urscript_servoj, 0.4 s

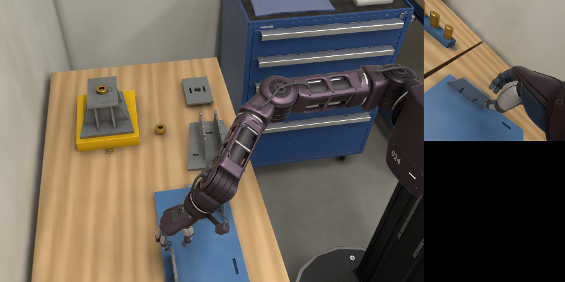R joints 95 12 -107 59 68 -61 67, 678 -45 127, 0 0 -100, 98 -17 0, 22, tips 13 22 105, 20 56 105, 5 56 105, -8 34 55, -18 33 50. Torso joints 670. Base. Camera 820 514 1041, -26 -65 -71, -94 35 2
servoj([1.6569, 0.2173, -1.8627, 1.0322, 1.1896, -1.0563, 1.1724])
rq_move(186)
set_thumb([0.013, 0.022, 0.105])
set_index([0.020, 0.056, 0.105])
set_middle([0.005, 0.056, 0.105])
set_ring([-0.008, 0.034, 0.055])
set_little([-0.018, 0.033, 0.050])
set_torso([0.670])
set_base([0.000, 0.000, 0.0000])

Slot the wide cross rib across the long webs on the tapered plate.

servoj([1.6104, 0.0899, -1.8358, 0.8134, 1.2143, -1.0376, 1.0830])
rq_move(187)
set_index([0.020, 0.057, 0.105])
set_base([0.000, 0.000, -0.0001])
